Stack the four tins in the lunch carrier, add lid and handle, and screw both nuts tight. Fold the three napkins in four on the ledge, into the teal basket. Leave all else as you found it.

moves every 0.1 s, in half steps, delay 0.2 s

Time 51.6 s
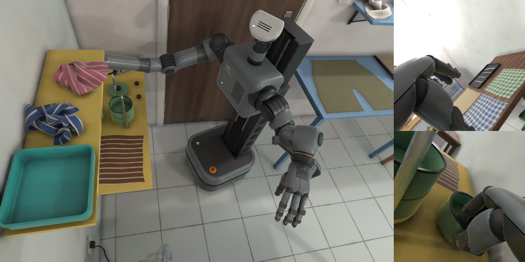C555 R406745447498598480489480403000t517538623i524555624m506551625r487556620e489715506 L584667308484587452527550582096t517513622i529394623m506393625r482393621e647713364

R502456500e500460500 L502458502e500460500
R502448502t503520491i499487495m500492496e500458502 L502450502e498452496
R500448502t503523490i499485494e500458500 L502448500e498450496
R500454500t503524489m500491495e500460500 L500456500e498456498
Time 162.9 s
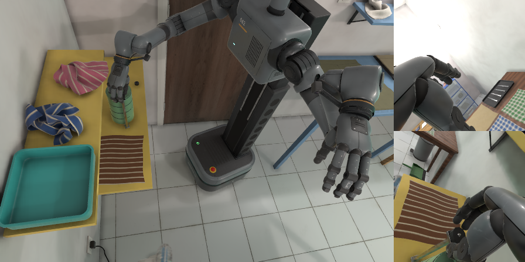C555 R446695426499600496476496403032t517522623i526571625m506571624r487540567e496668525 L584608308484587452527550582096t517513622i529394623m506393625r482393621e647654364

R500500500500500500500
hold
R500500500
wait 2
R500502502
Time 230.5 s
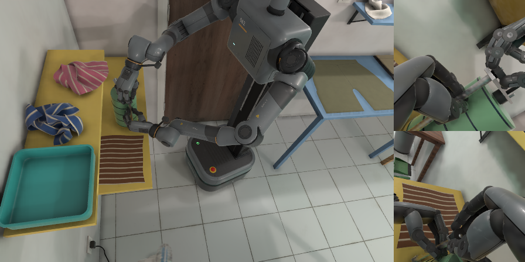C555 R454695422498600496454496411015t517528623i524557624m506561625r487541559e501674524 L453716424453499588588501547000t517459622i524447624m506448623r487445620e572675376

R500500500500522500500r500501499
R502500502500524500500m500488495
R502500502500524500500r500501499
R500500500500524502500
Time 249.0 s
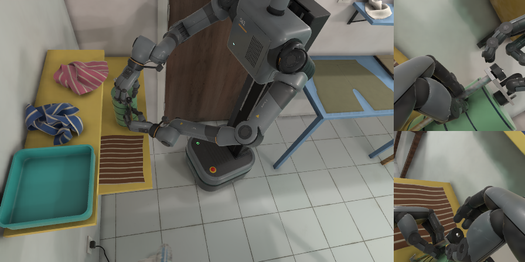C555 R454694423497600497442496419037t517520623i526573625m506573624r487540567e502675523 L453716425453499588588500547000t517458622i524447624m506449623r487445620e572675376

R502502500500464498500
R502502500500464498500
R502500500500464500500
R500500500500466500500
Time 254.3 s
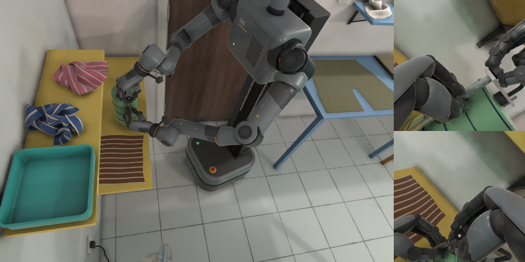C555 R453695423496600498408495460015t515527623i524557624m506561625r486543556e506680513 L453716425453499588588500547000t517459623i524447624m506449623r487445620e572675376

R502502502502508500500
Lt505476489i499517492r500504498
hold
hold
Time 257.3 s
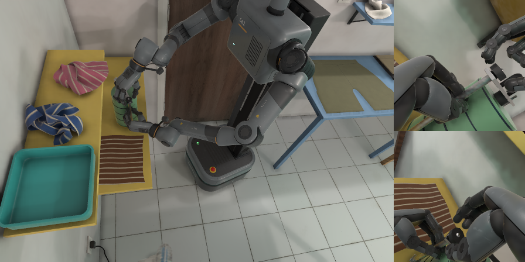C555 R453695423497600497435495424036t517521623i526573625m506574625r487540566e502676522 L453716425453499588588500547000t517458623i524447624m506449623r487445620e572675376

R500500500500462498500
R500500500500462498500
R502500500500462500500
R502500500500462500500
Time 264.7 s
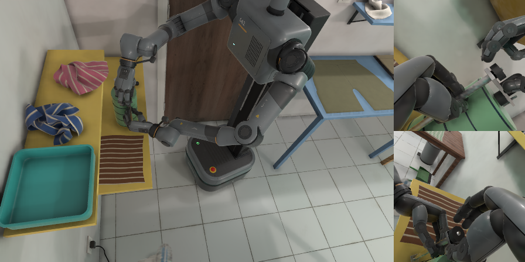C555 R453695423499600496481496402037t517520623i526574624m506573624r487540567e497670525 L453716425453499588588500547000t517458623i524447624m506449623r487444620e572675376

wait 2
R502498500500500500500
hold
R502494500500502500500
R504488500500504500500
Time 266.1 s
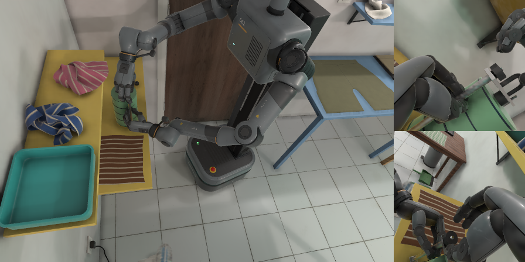C555 R454688424499600496479496402037t517520623i526574624m506573624r487540567e496668526 L453716425453499588588500547000t517458623i524447624m506449623r487444620e572675376

R520486522500534500500
R518486522500536500500
R518486524500534500500
R518486522500532500500
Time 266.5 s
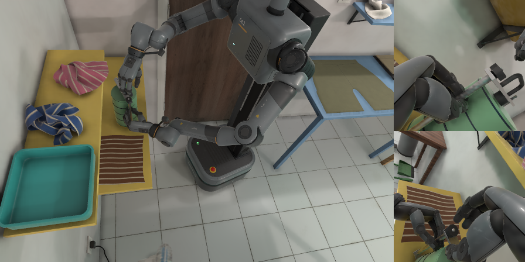C555 R458685429498600496454495411037t517520623i526574624m506573624r487540567e499671531 L453716425453499588588500547000t517458623i524447624m506449623r487444620e572675376

R513490513500520500500
hold
hold
R500500500502500500500 Lt504477489i498518491r500503499
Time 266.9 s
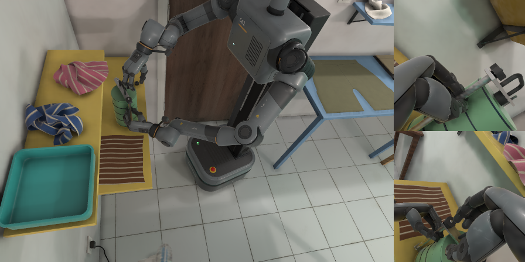C555 R461683433497600496436495423037t517520623i526574624m506573624r487540567e501673533 L453716425453499588588500547000t517458623i524447624m506449623r487444620e572675376

hold
hold
Lt505477490r500504498
hold
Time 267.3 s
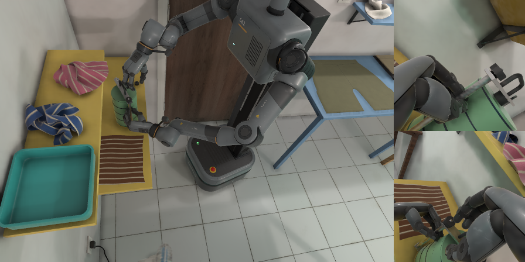C555 R461683433497600497436496423037t517520623i526574624m506573624r487540567e501673532 L453716425453499588588500547000t517458623i524447624m506449623r487444620e572675376

hold
R502500498
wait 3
Re507510493
Re523532474
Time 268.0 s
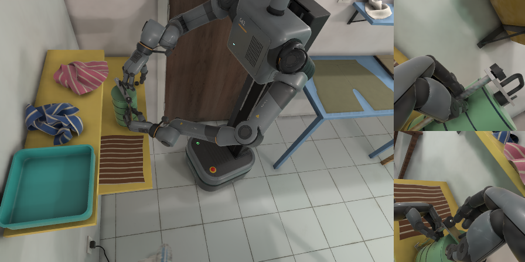C555 R461683433497600497436496423037t517520623i526574624m506573624r487540567e501673532 L453716425453499588588500547000t517458623i524447624m506449623r487444620e572675376

Re536546457
Re541548452
R502498498e541544448
Re544540444
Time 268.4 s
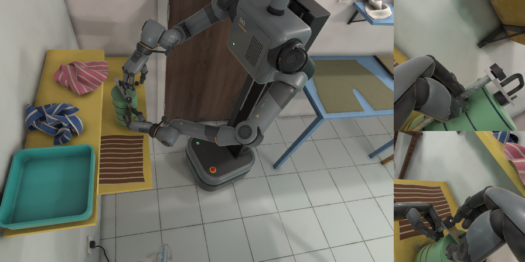C555 R461683433497600496436496423037t517520623i526574624m506573624r487540567e505679527 L453716425453499588588500547000t517458623i524447624m506449623r487444620e572674376

Re544534442
Re541526448
hold
Re509504489
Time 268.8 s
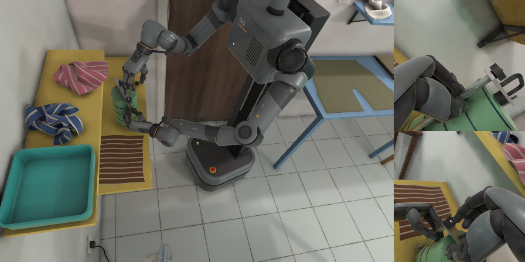C555 R461683433498600496436496424037t517520623i526574624m506573624r487540567e517688513 L453716425453499588588500547000t517458623i524447624m506449623r487444620e572675376

hold
hold
R505504529500508502500t500498500i500502500m500502500
R507510555500518502500
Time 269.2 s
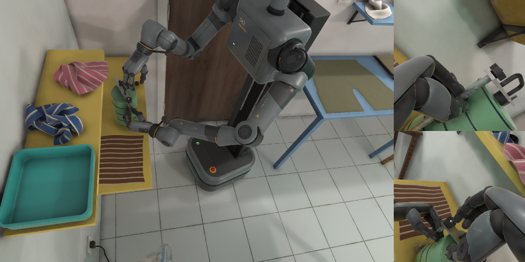C555 R461683433497600497436496424037t517520623i526574624m506573624r487540567e518689511 L453716425453499588588500547000t517458623i524447624m506449623r487444620e572674376

R507514569500522500500t500498500m500502500
R507514567500522500500
R508514565500522500500
R508514565500522500500
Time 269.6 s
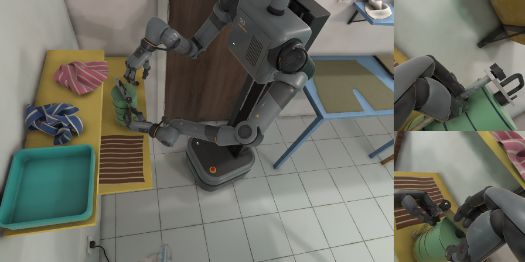C555 R462686446496600497425495434041t516518623i526576625m506576625r487540567e525693519 L453716425453499588588500547000t517458623i524447624m506449623r487444620e572674376

R506512565500522500500
R504516565502520500500
R498532558502516500500
R491548551500512500500
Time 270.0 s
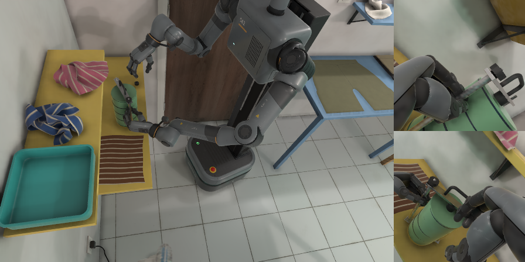C555 R462689461496600497416495447041t516518623i526576625m506576625r487540567e533696527 L453716425453499588588500547000t517458623i524447624m506449623r487444620e572674376

R487556551500512500500
R485556549500510500500
R485558549500510500500
R485558549500510500500
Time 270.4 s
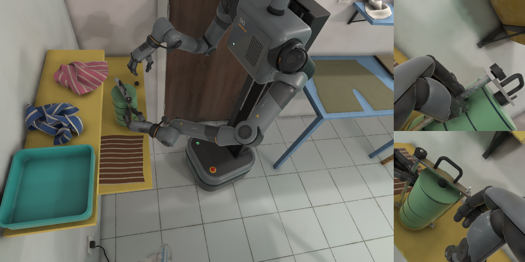C555 R460698470495600498412495454041t516518623i526576625m506576625r487540567e540697532 L453716425453499588588500547000t517458623i524447624m506449623r487444620e572674376

R487556549500510500500
R487558549500510500500
R485556549500510500500
R485556549500510502500
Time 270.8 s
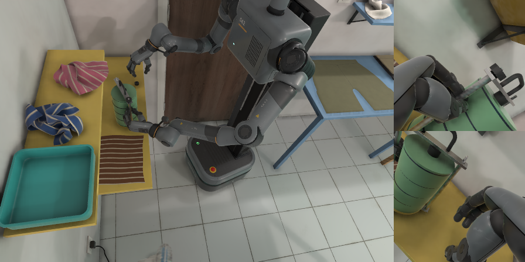C555 R456713482496600498408495461041t516518623i526576625m506576625r487540567e550697539 L453716425453499588588500547000t517458623i524447624m506449623r487444620e572674376

R484556545500508502500
R482556540500506500500
R480556536
R480556536502504500500
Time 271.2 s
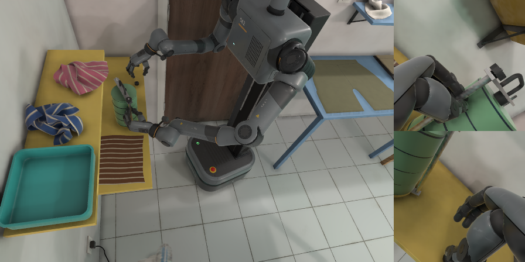C555 R453723491495600498406495466041t516518623i526576625m506576625r487540567e553697541 L453716425453499588588500547000t517458623i524447624m506449623r487444620e572674376

R480556538
R483550534500502502500
R490530521500502502500
hold
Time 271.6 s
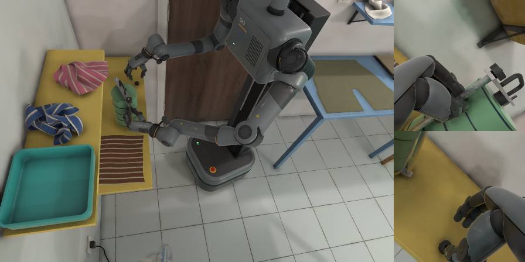C555 R448736499496600499405496468041t516518623i526576625m506576625r487540567e554696543 L453716425453499588588500547000t517458623i524447624m506449623r487445620e572674376

hold
R502498500
R502500500
R504504500500506500500
R504510500498512500500
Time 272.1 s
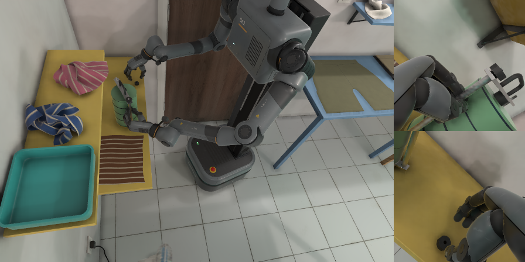C555 R447738500495600499405495469041t516518623i526576625m506576625r487540567e554696543 L453716425453499588588500547000t517458623i524447624m506449623r487444620e572674376

R506514499498514500500
R506514499500514500500
R504516500
R502516500
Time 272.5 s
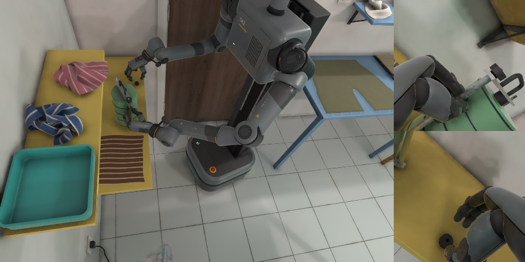C555 R448741501495600499403495477041t516518623i526576625m506576625r487540567e557697539 L453716425453499588588500547000t517458623i524447624m506449623r487444620e572674376

R500516500500500500500
R500514500
R502508500
hold
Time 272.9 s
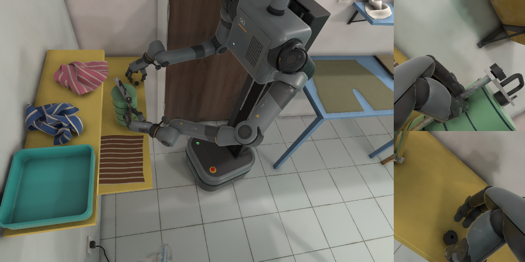C555 R448744501495600499402495479041t516518623i526576625m506576625r487540567e557697539 L453716425453499588588500547000t517458623i524447624m506449623r487444620e572674376

hold
hold
R500504500t500501500
R498510500t501508499i500496500m500496499r500500499
R498512498t500502500i500498500m500498500r500499500
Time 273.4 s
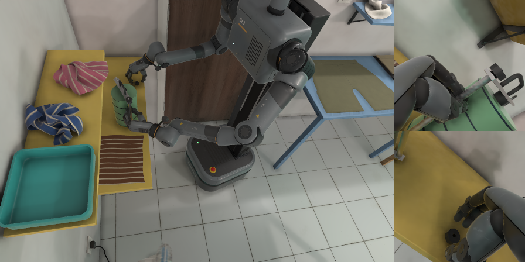C555 R448745501495600499402495479041t516518623i526576625m506576625r487540567e557698538 L453716425453499588588500547000t517458623i524447624m506449623r487444620e572674376

R498512498t500505500i500498500m500497500r500500499
R500508500t501514498i499493499m500493499r500500498
R500506500t500501500i500499500m500499500r500500501
Rt500495500r500500501
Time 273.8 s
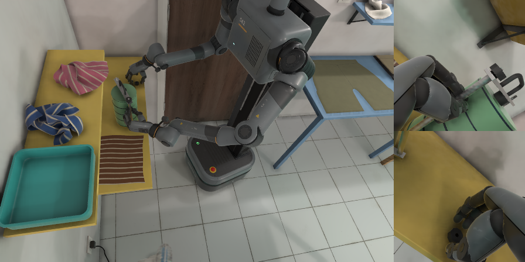C555 R448748500496600499402495479033t517523623i526573625m506573624r487540566e556698538 L453716425453499588588500547000t517458623i524447624m506449623r487445620e572674376

R502502500t499491501
R502502500
hold
hold
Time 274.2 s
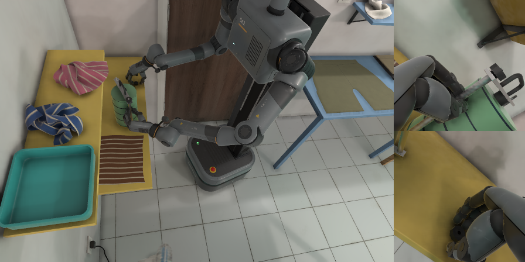C555 R448749500495600499402495479033t517523623i526572624m506572624r487540566e557698538 L453716425453499588588500547000t517458623i524447624m506449623r487444620e572674376

Rt500504500i500496500m500496500
hold
Ri500496500m500496500
R500500502t500504500i500496500m500496500
Ri500496500m500496500
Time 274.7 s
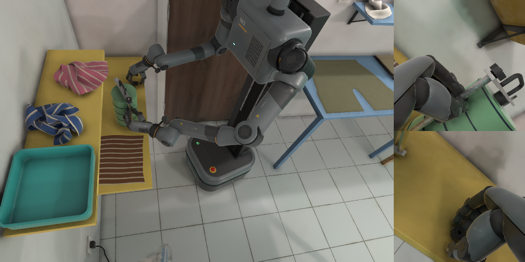C555 R448749500496600499402496479027t517525623i525568624m506568624r487540566e557698538 L453716425453499588588500547000t517458623i524447624m506449623r487444620e572674376

Rt500503500i500496500m500496500
Rt500503500i500495500m500496500
Rt500501500i500495500m500495500
Rt500502500i500499500m500499500
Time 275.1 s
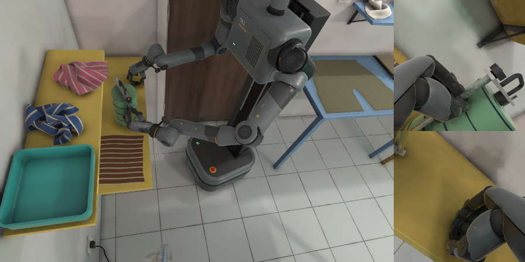C555 R448749500496600499402495479021t517527623i525564625m506564625r487540566e556698538 L453716425453499588588500547000t517458623i524447624m506449623r487444620e572674376

Rt501508498i500498499m500498499r500500499
Rt501514496i500495498m500496497r500500497
Rt502516496i500494498m500494497
Ri499492498m500493497r500500497
Rr500500497
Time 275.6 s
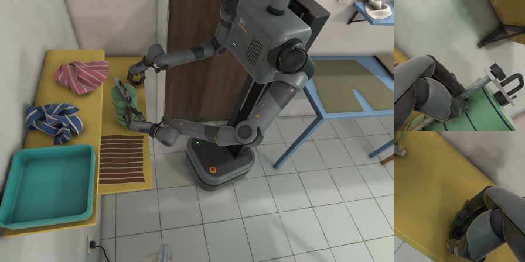C555 R448749500496600499402495479018t517529623i525563625m506563624r487540564e557698538 L453716425453499588588500547000t517458623i524447624m506449623r487444620e572674376

Rt501509498i500495499m500495499r500500497
Rr500500497
Rr500500497
Rm500494498
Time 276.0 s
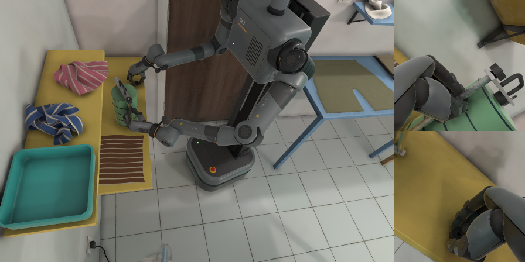C555 R448749500495600499402495479018t517529623i525563625m506563625r487540560e557698538 L453716425453499588588500547000t517458623i524447624m506449623r487444620e572674376

Rr500501498
hold
hold
R502492500r500501499
R502486500
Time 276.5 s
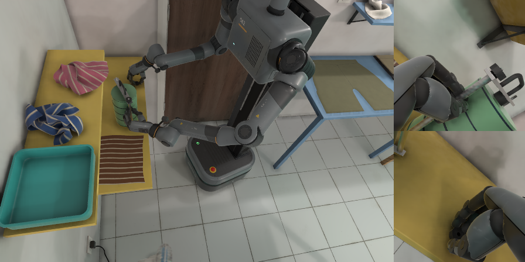C555 R448749500495600499402495479018t517529623i525563625m506563625r487541558e557698538 L453716425453499588588500547000t517458623i524447624m506449623r487444620e572674376

R500480500
R500480500
R500476498
R502472496
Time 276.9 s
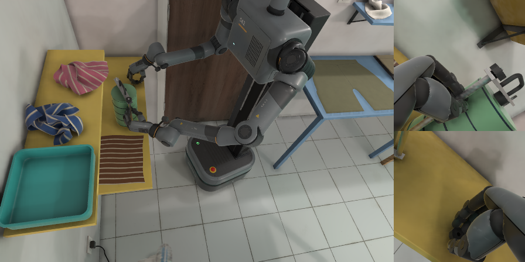C555 R448745500495600499402495479018t517528623i525563625m506563625r487542557e557698538 L453716425453499588588500547000t517458623i524447624m506449623r487444620e572674376

R503468494
R505470494
R502480496
hold
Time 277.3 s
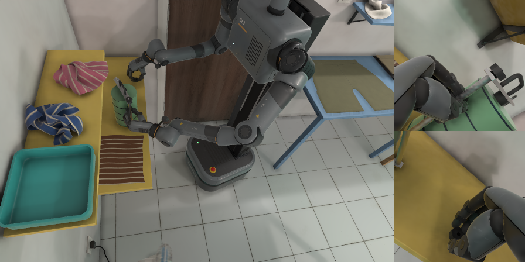C555 R448739499495600499402495479018t517528623i525563625m506563625r487542557e556698538 L453716425453499588588500547000t517458623i524447624m506449623r487444620e572674376

hold
hold
R501474486500496500500
R503450470500490500500
R504440462500488500500t501511497i500494498r500501499
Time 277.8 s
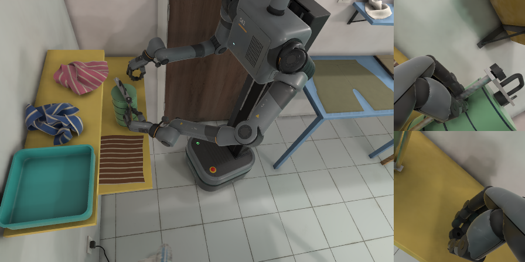C555 R448738499496600499402496479018t517528623i525563625m506563625r487542557e556697538 L453716425453499588588500547000t517458623i524447624m506449623r487445620e572674376

R504440462500488500500t501510498i500495498
R504440462500486500500
R504440464500486498500
R502438464500488498500
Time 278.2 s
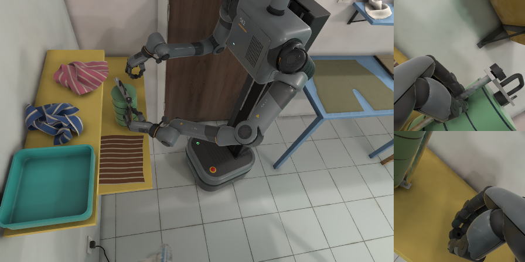C555 R449725491495600499405495470018t516528623i525562624m506563625r486543556e551697538 L453716425453499588588500547000t517458623i524447624m506449623r487445620e572674376

R502440464500488500500
R498444462500484500500
R492446457500480500500
R488448457500480500500
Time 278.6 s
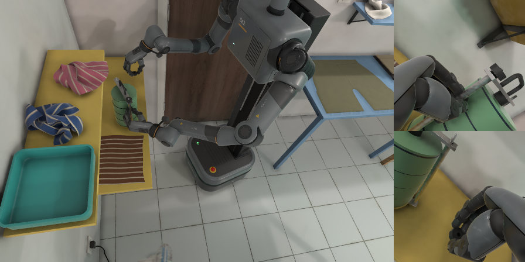C555 R449714484496600498407496462018t516528624i525562624m506563625r486543556e545697537 L453716425453499588588500547000t517458623i524447624m506449623r487445620e572674376

R488448459500480500500
R488448459500480500500
R488448459500480500500
R490448459498482500500
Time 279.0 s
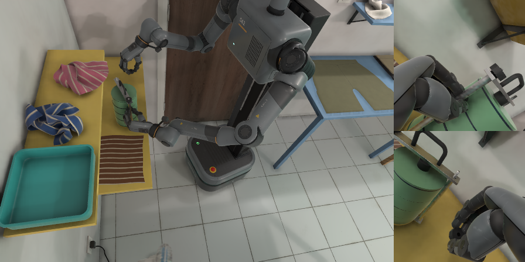C555 R447703475496600498414496449018t516528624i525562624m506563625r486543556e535695534 L453716425453499588588500547000t517458623i524447624m506449623r487445620e572674376

R490450459498482500500
R488468461500482500500
R484486462500482500500
R483498466500484500500
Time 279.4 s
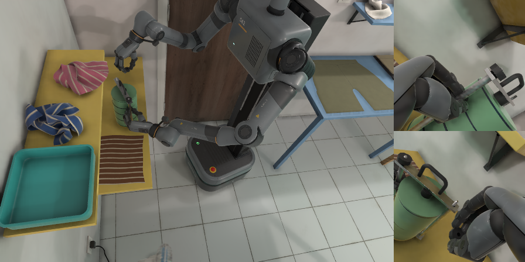C555 R444691465497600497423495436018t516528624i525562624m506563625r486543556e522690529 L453716425453499588588500547000t517458623i524447624m506449623r487444620e572674376

R483498468500486500500
R485498468500486500500
R485496468498486502500
R484498474498488502500
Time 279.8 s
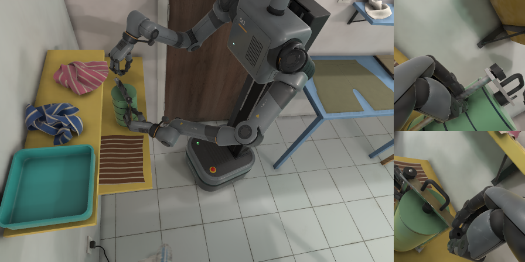C555 R440691457498600497431496428018t516528624i525562624m506563625r486543556e516687525 L453716425453499588588500547000t517458623i524447624m506449623r487444620e572674376

R486500482500490500500
R487500487500492500500
R489500489500494500500
R493498493
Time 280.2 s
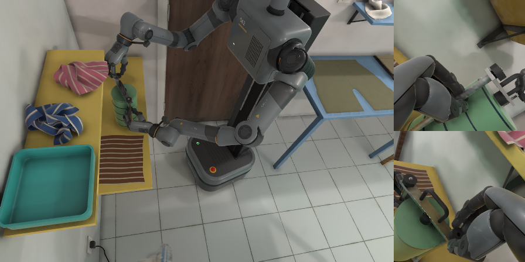C555 R437691452498600497437496422018t516528624i525562624m506563625r486543556e513685523 L453716425453499588588500547000t517458623i524447624m506449623r487445620e572674376

hold
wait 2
R502500502
R502500504
R499500506
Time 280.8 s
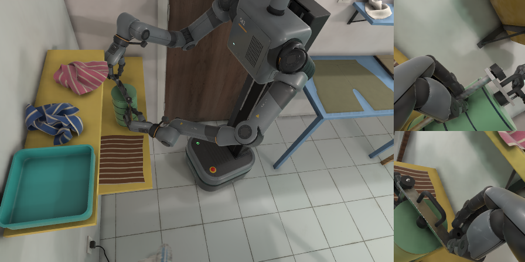C555 R436691451498600496439496421018t516528624i525562624m506563625r486543556e511684522 L453716425453499588588500547000t517458623i524447624m506449623r487445620e572674376

R499498506
R502500504
hold
hold
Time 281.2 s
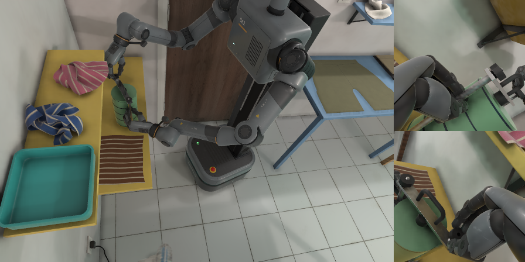C555 R435691452498600496439496421018t516528624i525562624m506563625r486543556e511684522 L453716425453499588588500547000t517458623i524447624m506449623r487445620e572674376

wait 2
R500502498
hold
R502502498
R502502500
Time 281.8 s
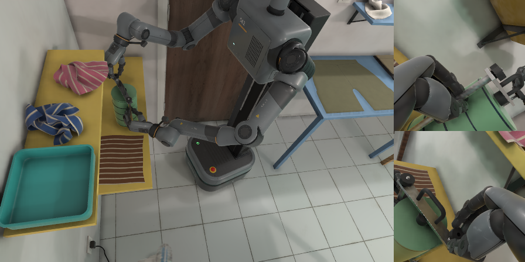C555 R435691452498600496439496421018t516528624i525562624m506563625r486543556e511684522 L453716425453499588588500547000t517458623i524447624m506449623r487445620e572674376

R502504500t502511497i500497499
R502504500
R502504500
R500502500
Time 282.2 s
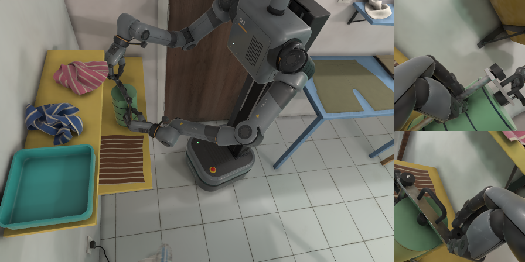C555 R436692452498600496439496421018t516528624i525562624m506563625r486543556e512685522 L453716425453499588588500547000t517458623i524447624m506449623r487445620e572674376

hold
hold
R502500500
hold
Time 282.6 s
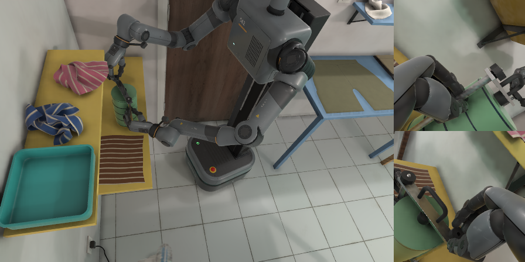C555 R435693452498600496439496421018t517529623i525563624m506563625r486543556e512685522 L453716425453499588588500547000t517458623i524447624m506449623r487445620e572674376

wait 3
R502502500
hold
R502502500t500510497i500495499m500494497
R500502498
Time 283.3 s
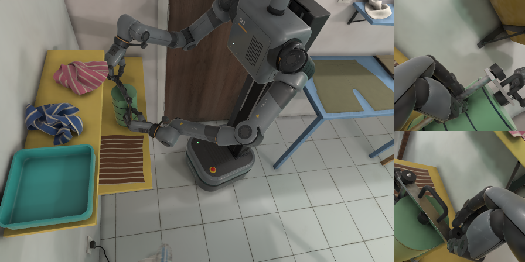C555 R436693452498600496439496421018t517529623i525563624m506563625r486543556e512685523 L453716425453499588588500547000t517458623i524447624m506449623r487445620e572674376

R500504500
R502504500
hold
Rt501511497
